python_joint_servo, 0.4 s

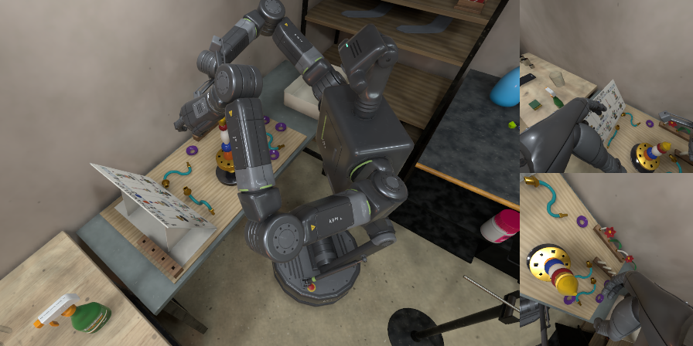R joints 135 47 -124 106 115 -107 93, 339 -276 1181, -61 15 -78, 44 -75 -49, 41, tips 15 19 124, 24 75 125, 6 75 125, -10 40 66, -22 40 59. L joints 106 21 -51 95 81 -101 91, 431 -2 1385, -5 -54 -84, -99 -10 12, 96, tips 15 12 123, 23 -106 124, 6 -106 125, -10 -40 66, -22 -39 60. Torso joints 373. Base. Camera 346 559 1876, -5 -59 -80, -99 14 -4
right.servo_j([2.351, 0.818, -2.157, 1.850, 2.001, -1.876, 1.627])
right.gripper.move(0.041)
right.move_thumb(0.015, 0.019, 0.124)
right.move_index(0.024, 0.075, 0.125)
right.move_middle(0.006, 0.075, 0.125)
right.move_ring(-0.010, 0.040, 0.066)
right.move_little(-0.022, 0.040, 0.059)
left.servo_j([1.847, 0.375, -0.898, 1.658, 1.408, -1.761, 1.587])
left.gripper.move(0.096)
left.move_thumb(0.015, 0.012, 0.123)
left.move_index(0.023, -0.106, 0.124)
left.move_middle(0.006, -0.106, 0.125)
left.move_ring(-0.010, -0.040, 0.066)
left.move_little(-0.022, -0.039, 0.060)
torso.move(0.373)
base.move(0.000, 0.000, 0.000)

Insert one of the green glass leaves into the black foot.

right.servo_j([2.244, 1.021, -2.111, 1.834, 1.877, -1.831, 0.826])
right.move_index(0.024, 0.076, 0.126)
right.move_little(-0.021, 0.040, 0.059)
left.servo_j([1.847, 0.376, -0.897, 1.657, 1.409, -1.761, 1.585])
left.move_ring(-0.010, -0.040, 0.067)
left.move_little(-0.021, -0.039, 0.060)
